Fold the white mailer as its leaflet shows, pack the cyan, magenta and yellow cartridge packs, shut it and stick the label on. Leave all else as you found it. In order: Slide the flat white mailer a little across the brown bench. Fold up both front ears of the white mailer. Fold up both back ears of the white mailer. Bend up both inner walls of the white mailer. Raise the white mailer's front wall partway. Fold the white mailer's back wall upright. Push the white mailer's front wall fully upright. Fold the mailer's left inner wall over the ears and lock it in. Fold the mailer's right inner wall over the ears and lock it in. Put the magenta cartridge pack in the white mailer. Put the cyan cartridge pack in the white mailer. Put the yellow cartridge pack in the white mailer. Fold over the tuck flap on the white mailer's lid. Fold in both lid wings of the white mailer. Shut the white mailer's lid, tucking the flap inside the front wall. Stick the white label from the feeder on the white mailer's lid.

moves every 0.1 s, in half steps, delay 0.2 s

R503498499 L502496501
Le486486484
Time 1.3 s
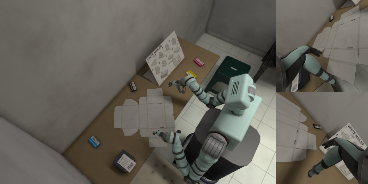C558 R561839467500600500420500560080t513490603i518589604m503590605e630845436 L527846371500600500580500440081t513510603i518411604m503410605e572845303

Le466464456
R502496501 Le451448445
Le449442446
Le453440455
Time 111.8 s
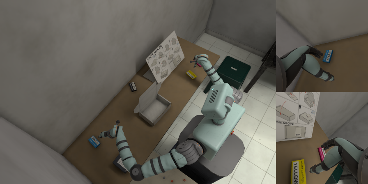C558 R615845539488599506527498596070t512498604i518581605m503581605e653837460 L426845375496599516599502516070t512502605i518420606m503419606e489798306

R549498560504554506500 L438496499507452504500
R550498558504552506500e478468536 L438498503507452504500
R551496559503552504500e478462540 L441498511507452504500
R547496554503548504500e473460540 L447496516507456504500
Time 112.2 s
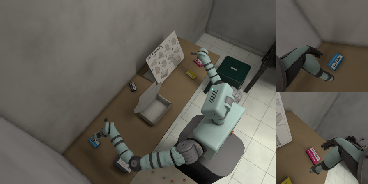C558 R625845553486598512563499577070t512498604i518581605m503581605e647832467 L411845374488597519586501552070t512502605i518420606m503419606e487800321

R526498533503530504500 L470496512503474504500
R508496511
hold
R501494494
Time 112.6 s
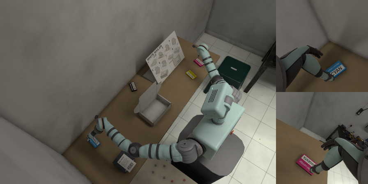C558 R632845561487598516580500560070t512498604i518581605m503581605e644826472 L404845377483597518573500568070t512502605i518420606m503419606e487798335

hold
hold
hold
R497498501
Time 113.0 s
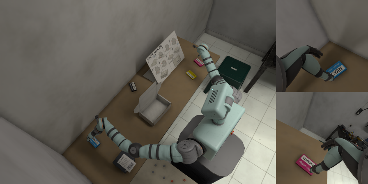C558 R632845561487598517580500560070t512498604i518581605m503581605e644826472 L404845376482597518573500568070t512502605i518420606m503419606e487798335

hold
R502496496
hold
hold
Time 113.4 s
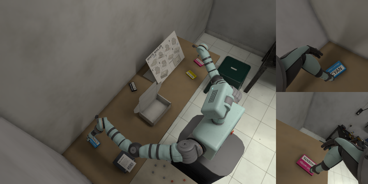C558 R631845561487598517580500561070t512498604i518581605m503581605e644826472 L404845376482597518573501568070t512502605i518420606m503419606e487798335

R501502498e485506499 L503502499e502510510
R500518500e458530495 L502518501e505538513
R498534499e441550493 L501538498e505566513
R498546499499502497500e436558493 L500550500e505578513
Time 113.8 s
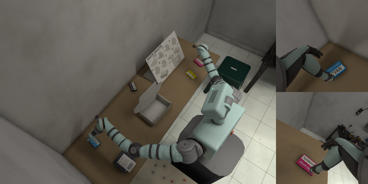C558 R632847561487598517579500561070t512498604i518581605m503581605e640829471 L404847377482597518573500568070t512502605i518420606m503419606e487802336

R498544499e438554494 L500546500500500500500e505578513
R501538498e442550496 L501538498e505576513
R504530497e440546499 L504530497e505576516
R504516497502500501500e436536504 L504514497e507574521
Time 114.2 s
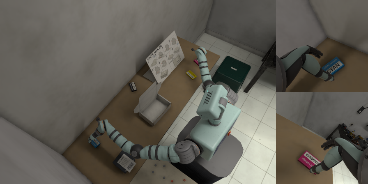C558 R631858561488598516580500560070t512498604i518581605m503581605e627841470 L404858377483597518573500568070t512502605i518420606m503419606e488820338

Re447512503 L504500497e508546524
R501494498 L504494497e507512517
L504492497
hold
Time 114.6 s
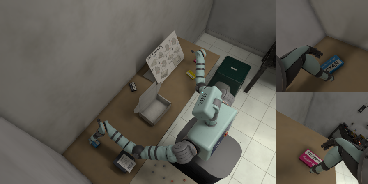C558 R631860561487598517580500560070t512498604i518581605m503581605e616846470 L404860377483597519573500568070t512502605i518420606m503419606e490831341

hold
R500528504500504500500t500504500i500496500m500496500 L486524497502496501500t501498500i500503500m500503500
R503556508500508500500t500505501i500498500m500499500 L471550495502494501500t501497500i500504500m500504500
R504560506500508500500t500511501i500494501m500497500 L476554495500494500500
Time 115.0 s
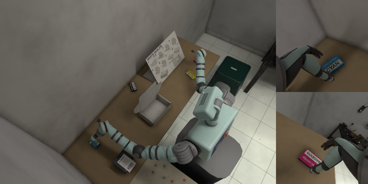C558 R631863561488598517581500559069t513499604i518580605m503580605e617846470 L403862376482597519572500569069t512502605i518420606m503420606e490829342

R504550502t500502500i500499500m500499500 L487548496t500499500i500501500m501500500
R503538499t500506500i500496500m500497500 L496540496t500494500i500504500m500502499
R504524497t500496499i500501499m500499500 L500532496t500501500i500499500m500501500
R502510496t500497500 L502516496t500495500i500504500m500503500
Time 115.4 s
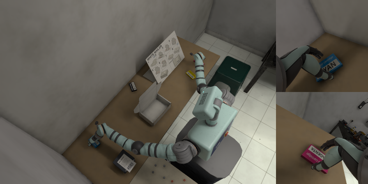C558 R632875563489598517583500556059t513505605i518576606m503577605e620848468 L398874376482597518571500571063t513498605i518424606m503423605e489825347

Lt500501500i500499500m500500501
Lm500499500
hold
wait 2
L506496496
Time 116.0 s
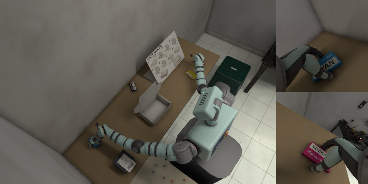C558 R632876562489598517583500556062t512502605i518577605m503577605e620849468 L398876375482597518571500571061t513497605i518424606m503424605e489825348

hold
R503496499 L504498496
hold
L504496497
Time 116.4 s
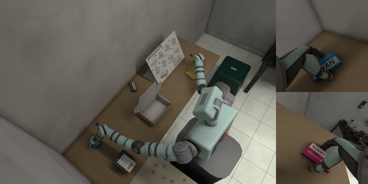C558 R632876562489598517583500556062t512502605i518577605m503577605e620848468 L398876375482597518571500571061t513497605i518424606m503423605e489825347

hold
Rt500504500i500494500m500495500 Lt500498500i500504500m500505500
hold
Ri500493500m500495500 Li500504500m500505500
Rt500503500i500494500m500495500 Lt500498500i500504500m500505500
Rt500503500i500494500m500495500 Lt500498500i500504500m500505500
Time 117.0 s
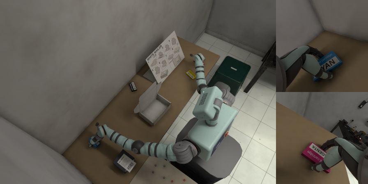C558 R632876562488598517583500556054t513505605i518572605m503573605e620848468 L398876375482597518571500571056t513496605i518427606m503427605e489826347

Rt500503500i500495500m500495500 Lt500498500i500504500m500505500
Rt500499500i500501500m500495500 Lt500498500i500504500m500505500
Rt500502500i500499500m500499500 Lt500502500i500505500m500501500
Rt500508500i500495500m500499500 Li500505500m500499500
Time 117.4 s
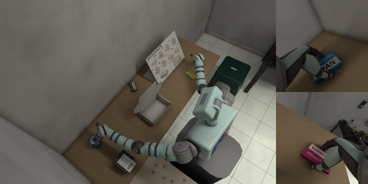C558 R632876562488598517583500556049t512506605i518567605m503568605e620848468 L398876375482597518571500571050t513495605i518432606m503432605e489826347

Rt501514499i500491499m500498499 Lt500499500i500501500m500501500
Rt501515499m500496499 Lt500491500i500503500m500503500
Rt501515499i499490499m500495499 Lt501485499i500506499m500505499
Rm500494499 Lt501485499i500507499
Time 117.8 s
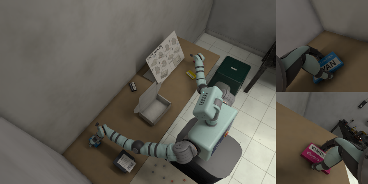C558 R632876562488598517583500556047t513507605i518567605m503568605e620848468 L398876375482597518571500571050t513496605i518434606m503433605e489826347

Lt501486499i500510498m500506499
Lm500507499
hold
Lt500486499
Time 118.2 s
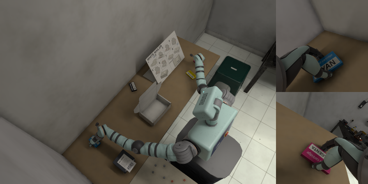C558 R632876562488598517583500556047t513507605i517566605m503567605e620848468 L398876375482597518571500571047t513494605i518435605m503434605e489826347

R501490498 L504490497e500490504
R501476498e502476501 L504474497502498501500e501468507
R501462498e505458498 L504458497e503438517
R502460496e507450499 L506458496e506420529
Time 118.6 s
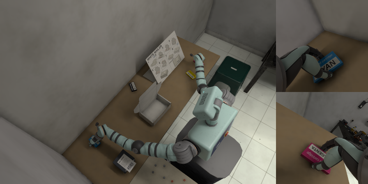C558 R632874563489598517583500556047t513507605i517566605m503567605e620847468 L398874375481596518570500571047t513494605i518435605m503435605e489823347

R503472495e507460499 L508472497e506422538
R502490496e504480500 L506490496e504444538
R500502500 Le502474523
L503500499
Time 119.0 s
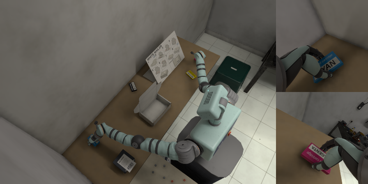C558 R632868562488598517583500556047t513507605i517566605m503567605e622839467 L398868375481596519570500571047t513494605i518435605m503435605e490808354

hold
L504494496500500500500
R501490494 L506492496500502500500e499508493
R494474486500492500500 L513480500500508500500
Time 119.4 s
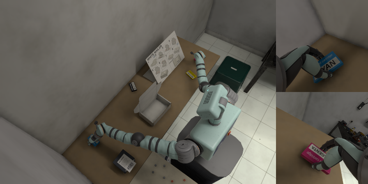C558 R632869562489598517583500556047t513507605i517566605m503567605e622839467 L398869375481596518570500571047t513494605i518435605m503435605e490807355

R484458479500484500500 L524468501500514500500
R477450473500482500500 L530462499500516500500
R472448466500478500500t500515499i500491499 L534462503500518500500
R456450449500472500500 L547460510500524500500
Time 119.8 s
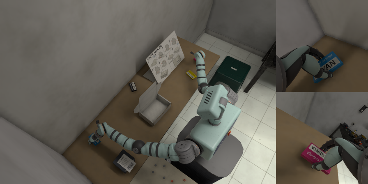C558 R629862559487598516577500564047t513507605i517566605m503567605e619841465 L402864376483597520576500565047t513494605i518435605m503435605e491820342

R442454431500468500500 L560458514500530500500
R433458423500464500500 L568462516501530498500
R429464418500464500500e461518447 L573468516501530498500
R427470417497464501500e464516447 L573474518500532500500
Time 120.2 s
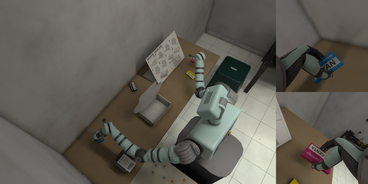C558 R617852545484598513559499580046t512507605i518566605m503567605e611845455 L414856379487597523588500548047t513494605i518435605m503435605e496830332

R427476417497464501500 L575478519500532500500e519526469
R428480420500464500500e479514447 L575480519501530498500e518522473
R427482417499464502500e500520455 L575482519501530498500t502485499i499508499
R427484417497464501500e512520461 L576484522501530498500
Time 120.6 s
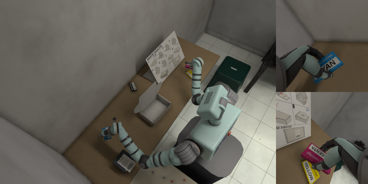C558 R601847526481598509535498593046t512507605i518566605m503567605e605849442 L430851384492597525596501526047t513494605i518435605m503435605e501836324

R427488417497464501500e516518468 L578484523499532497500
R427490417497462501500e519518471 L576486522499532497500
R425492416497462501500e518516478 L577488520501530498500
R425492416497464501500e518512482 L576488522500530500500
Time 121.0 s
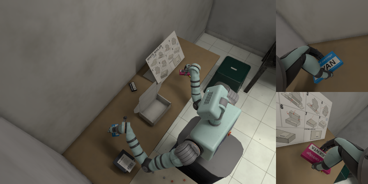C558 R584844508480598503508499600046t512507605i518566605m503567605e609854434 L447849389499597526600500503047t514494605i517435605m503435605e505841320

R425494416497464501500e519510489 L576490522500532500500t499485499i500509499
R425496416497464501500e520508496 L576490522501532498500
R425498416497462501500e520506505 L578490523501530498500
R425498416497462501500e519502516 L578492523501530498500
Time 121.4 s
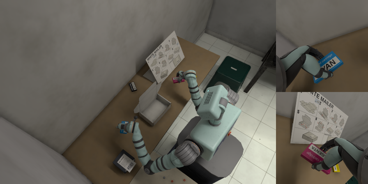C558 R568843489480598497481499598046t512507605i518566605m503567605e613856431 L464847393505597525598501480047t514494605i518435605m503435605e509844318

R427502417496464503500e518500527 L576494522500532500500
R425504416496464503500e515494538 L576492522500532500500
R425506416497464501500e511488550 L576492522499530497500
R426508415497462501500e507478563 L578494523499530497500
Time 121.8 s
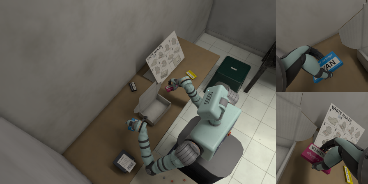C558 R551843470481598492455499589046t512507605i518566605m503567605e616856437 L481846398510597523590501457047t513494605i518435605m503435605e511846318

R429516418497462501500e499472564 L578494523501532498500
R432528422497464501500e492478543 L578494523501532498500
R442532431497468501500e488486521 L566494519500526500500
R468518462497482501500 L538496510500514500500
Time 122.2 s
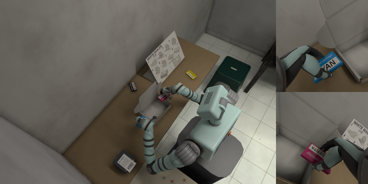C558 R535848452485598487432499573046t512507605i518566605m503567605e616851448 L498846403516597520578500437047t513494605i518435605m503435605e512847320

R490504488
R501500498 L502496501
L502496501
hold
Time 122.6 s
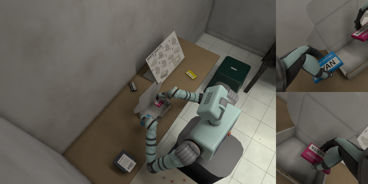C558 R531850447486598485426500568046t512507605i518566605m503567605e614851448 L502845405517597519574500433047t513494605i518435605m503435605e513848321

hold
R502498501 L500496500
L499496502
R502496501
L503498499
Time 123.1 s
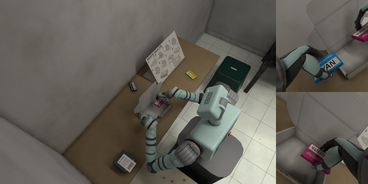C558 R531851447486598485427500568046t512507605i518566605m503567605e615851449 L502845405517597519574500433047t513494605i518435605m503435605e513847321

hold
R503498499
R498520504500498500500
R490550506
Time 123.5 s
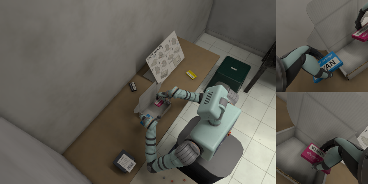C558 R531850447486598485427500568046t512507605i518566605m503567605e615851449 L502846405517597519574500433047t513494605i518435605m503435605e513848321

R490566506
R496568504
R499564502
R503558499e524502505
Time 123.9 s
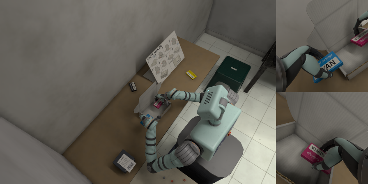C558 R529862448486598484426500567046t512507605i518566605m503567605e620852450 L502846405517597519574500433047t513494605i518435605m503435605e513848321

R503544499
R503526499
R503512499
hold
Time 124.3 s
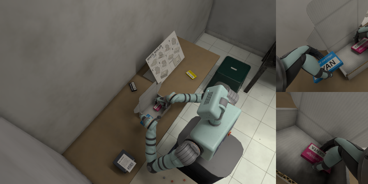C558 R529874448486598484426500567046t512507605i518566605m503567605e624852450 L502845405517597519574500433047t513494605i518435605m503435605e513847321

hold
Lt499486499
hold
Rt501510499i500494499m500497499
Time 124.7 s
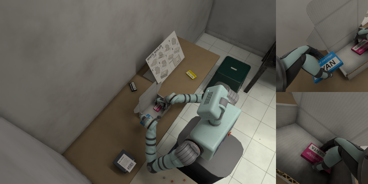C558 R529875448486598484426500567046t512507605i518566605m503567605e624852450 L502846405517597519574500433047t513494605i518435605m503435605e513847321

Rt500502500i500499500m500499500
R503494499t500499500i500501500m500501500
Rt500499500i500502500m500502500
R501486498t500499500i500502500m500502500
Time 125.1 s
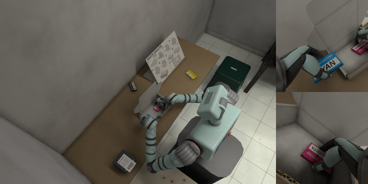C558 R529875448486598484426500567049t512506605i518567605m503568605e624852450 L502846405517597519574500433047t512494605i518435605m503435605e513847321

R500466500t500498500i500502500m500503500
R503442499t500493500i500509500m500508500
R508418493t500490500i500513500m500512500
R519412498502496501500t501493500 L502496501
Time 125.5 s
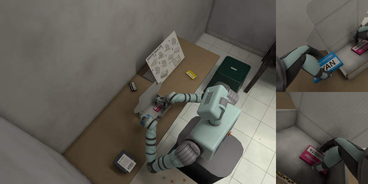C558 R529868449486598484426500567056t512503605i518571605m503572605e622852450 L502846405517597519574500433047t512494605i518435605m503435605e513847321

R539438524504484497500t501498500 L504498504
R558468549505474494500e550480553 L511502514
R570486566507468495500 L519504529t501485499
R577496574507464495500 L523508540
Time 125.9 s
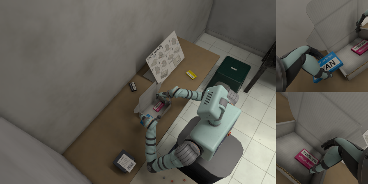C558 R537855453489598486419500559072t513497605i518582605m503581605e625849455 L503846406517597519574500433047t512494605i518435605m503435605e513848323

R577498574506462496500 L523510545
R576498571508464497500 L524510543
R576498571511464496500e579470521 L522508542
R576498571511464496500e571472515 L522510542503502499500
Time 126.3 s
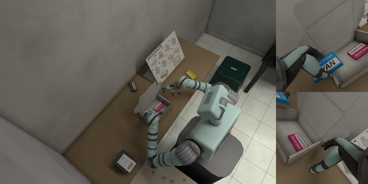C558 R554855470496599489406499534072t513497605i518582605m503581605e645842466 L508849416517597519574500433047t512494605i518435605m503435605e515849331

R576498571508464497500e565470512 L522510542
R576500571510464498500e556472508 L519520538
R576500571510464498500e549474504 L510544534
R576500568510464498500e538474505 L503564526
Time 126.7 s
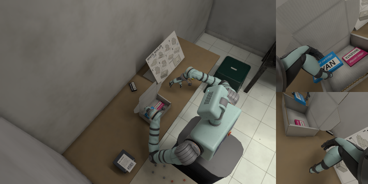C558 R571855487499600496400499506072t513497605i518582605m503581605e660836468 L512853426518597519573500432047t512494605i518435605m503435605e517849338

R576500568511464501500e530476506 L499572511
R576500568511464501500e523478507 L500570500
R577500569511464501500e513478511 L500558496
R576500571511462501500e506476514 L499542497
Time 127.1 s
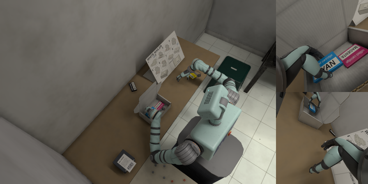C558 R588856503499600502402499479072t513497605i518582605m503581605e668831469 L512868430518597519573500432047t512494605i518435605m503435605e519851335

R576502571511462501500e498476517 L499526497
R575504570510464503500 L499510497
R576510568510464503500
R567512560510468503500
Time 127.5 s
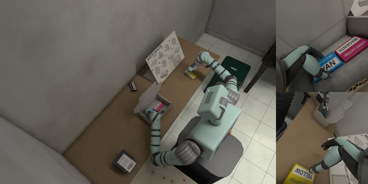C558 R604857520494600508412498452072t513497605i518582605m503581605e668825473 L512875430518597519573500432047t512494605i518435605m503435605e520852333

R536506531506482501500 Lt502485499m500506498
hold
hold
R500496496
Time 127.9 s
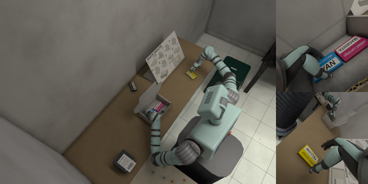C558 R613859529490599511420499440072t513497605i518582605m503581605e666822476 L512875430518596519573500432047t513494605i518435605m503435605e520852333

hold
L501498498
L499498497
hold
R498496495
hold
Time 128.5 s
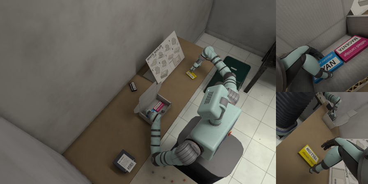C558 R613859529491599511420500440072t513497605i518582605m503581605e666822476 L512875430518596519573500432047t514494605i518435605m503435605e520852333

hold
R492524494500502500500i500499500m500499500 L500496496t500486499i500508499
R482550491t500504500i500495500m500495500 L500494496t500494500i500504500m500502500
R484556492501502498500 L501494498t500501500i500499500m500499500
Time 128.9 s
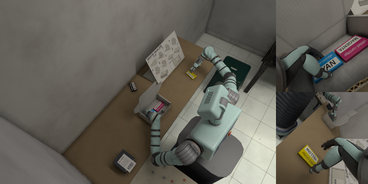C558 R613860528491599511420500440072t513497605i518582605m503581605e665824475 L512875430518596519573500432047t514494605i518435605m503435605e520852332

R488552492501502498500 L500488500t500501500i500499500
R494542495500502500500 L501466498t500501500i500498500m500498500
R499532497t500506500i500495500m500497500 L503438495t500502500i500498500m500498500
R502518496t499500500i500499500m500499500 L506410492t500504500i500496500m500496500
